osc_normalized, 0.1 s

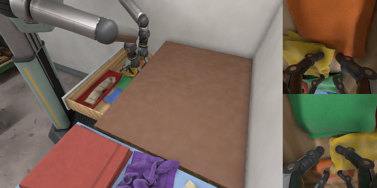R 508 -12 721, 8 18 -98, -86 52 3, 20, tips 0 -19 145, 23 102 129, 0 18 146, -23 103 129. L 551 66 722, -14 -16 -98, 85 -52 -4, 19, tips 0 19 145, 23 -103 129, 0 -18 146, -23 -101 131. Base. Camera 494 -945 1429, 4 71 -70, 100 -8 -2

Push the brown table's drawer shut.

[0.008, -0.004, 0.000, -0.016, -0.022, 0.000, 0.69, 0.000, 0.000, 0.000, 0.000, 0.000, 0.000, 0.000, 0.000, 0.000, 0.000, 0.000, 0.000, 0.006, -0.004, 0.000, -0.006, -0.024, 0.001, 0.68, 0.000, 0.000, 0.000, 0.000, 0.000, 0.000, 0.000, 0.000, 0.000, 0.000, 0.000, 0.000, 0.000, 0.000, 0.000]
